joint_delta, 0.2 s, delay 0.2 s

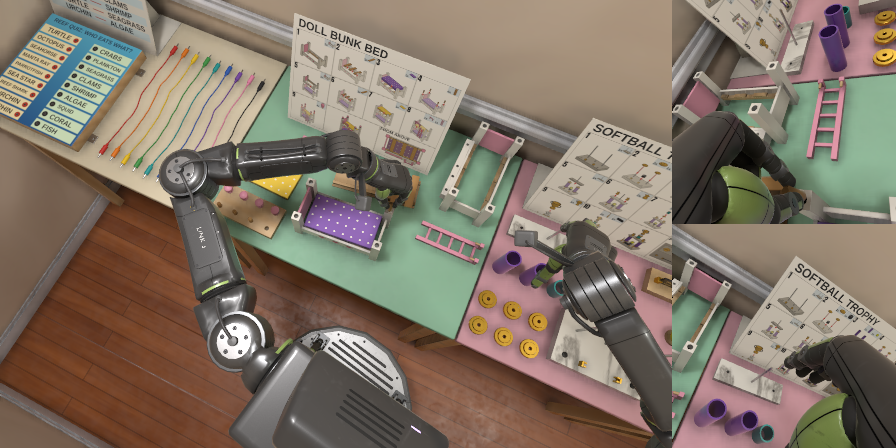R joints 113 38 -76 105 -99 97 -115, 477 -129 1090, 0 0 -100, 100 0 0, 96, tips 15 -12 123, 21 106 124, 4 106 125, -13 107 122, -28 104 102. L joints 94 61 -88 111 100 -58 7, 455 175 914, -13 -11 -99, -72 70 2, 0, tips 15 -38 125, 16 -57 126, 7 -45 63, -10 -43 56, -22 -42 51. Torso joints 308. Base. Camera 108 64 1829, 24 19 -95, 59 -80 -1

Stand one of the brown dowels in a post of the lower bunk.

L514473486506453466532500t501490497i502511496m500501500r500500500l500500500 B500500500
